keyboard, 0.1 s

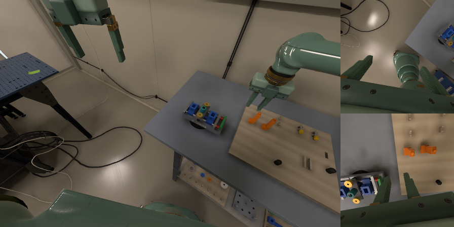R 335 361 330, 0 100 0, 89 0 -46, 31. L -186 157 324, 0 100 0, 98 0 -19, 110. Base. Camera 515, 0 78 62, 100 0 0

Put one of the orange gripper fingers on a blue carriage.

R> d22 f2 s5 e1
